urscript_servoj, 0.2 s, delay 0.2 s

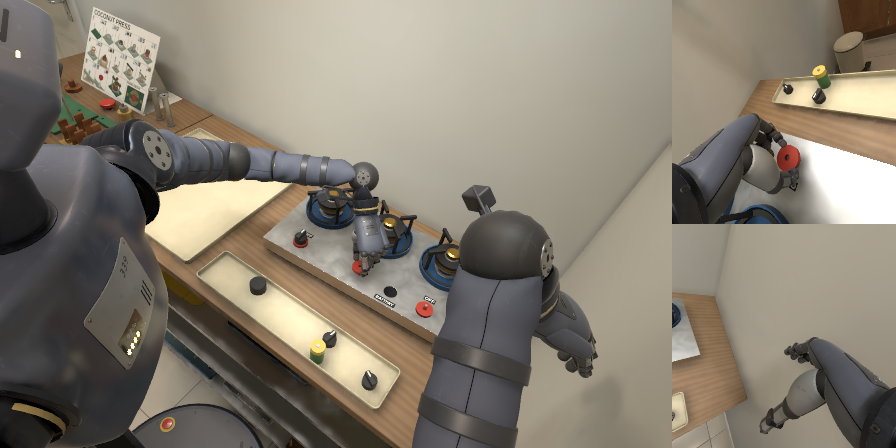R joints 85 18 -57 90 49 -103 55, 607 -59 432, 0 0 -100, 100 0 0, 96, tips 15 -12 123, 21 106 124, 4 106 125, -13 107 122, -28 104 102. L joints 25 52 -25 85 90 -78 -70, 490 334 102, 0 0 -100, -22 98 0, 23, tips 16 -21 124, 15 -73 125, 6 -44 67, -10 -41 59, -21 -40 54. Torso joints 823. Base. Camera 323 -285 871, 10 70 -71, 99 -6 9
servoj([1.4860, 0.3221, -0.9918, 1.5713, 0.8632, -1.8051, 0.9551]) # right
rq_move(0) # right
set_thumb([0.015, -0.012, 0.123]) # right
set_index([0.021, 0.106, 0.124]) # right
set_middle([0.004, 0.106, 0.125]) # right
set_ring([-0.013, 0.107, 0.122]) # right
set_little([-0.028, 0.104, 0.102]) # right
servoj([0.4316, 0.9057, -0.4298, 1.4753, 1.5733, -1.3596, -1.2250]) # left
rq_move(195) # left
set_thumb([0.016, -0.021, 0.124]) # left
set_index([0.015, -0.073, 0.125]) # left
set_middle([0.006, -0.044, 0.067]) # left
set_ring([-0.010, -0.041, 0.059]) # left
set_little([-0.021, -0.040, 0.054]) # left
set_torso([0.823])
set_base([0.000, 0.000, 0.0000])

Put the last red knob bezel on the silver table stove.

servoj([0.4225, 0.8926, -0.4340, 1.4455, 1.5670, -1.3465, -1.2550]) # left
rq_move(237) # left
set_thumb([0.016, -0.025, 0.123]) # left
set_index([0.016, -0.068, 0.124]) # left
set_ring([-0.010, -0.042, 0.059]) # left
set_base([0.000, 0.000, 0.0002])
